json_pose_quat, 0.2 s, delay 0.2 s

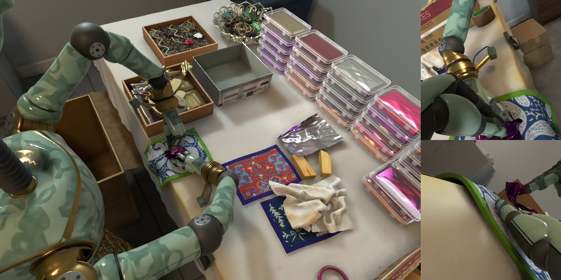R 404 83 709, -3 39 -92, -22 89 39, 25, tips 47 87 62, 22 121 81, 4 130 85. L 367 117 803, -24 -9 -97, -32 95 0, 0, tips 12 -34 106, 14 -43 106, 6 -37 54. Camera 192 -335 1476, 34 50 -79, 87 -50 6
{"right": {"position": [0.404, 0.083, 0.709], "rotation": [0.009, -0.113, 0.973, 0.201], "gripper": 0.025, "thumb": [0.047, 0.087, 0.062], "index": [0.022, 0.121, 0.081], "middle": [0.004, 0.130, 0.085]}, "left": {"position": [0.367, 0.117, 0.803], "rotation": [0.128, 0.162, -0.978, 0.024], "gripper": 0.000, "thumb": [0.012, -0.034, 0.106], "index": [0.014, -0.043, 0.106], "middle": [0.006, -0.037, 0.054]}}

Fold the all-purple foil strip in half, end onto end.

{"right": {"position": [0.405, 0.084, 0.707], "rotation": [0.011, -0.111, 0.975, 0.194], "gripper": 0.022, "thumb": [0.046, 0.088, 0.062], "index": [0.022, 0.113, 0.088]}, "left": {"position": [0.357, 0.127, 0.800], "rotation": [0.106, 0.235, -0.966, 0.027], "thumb": [0.014, -0.047, 0.102], "index": [0.016, -0.032, 0.101]}}
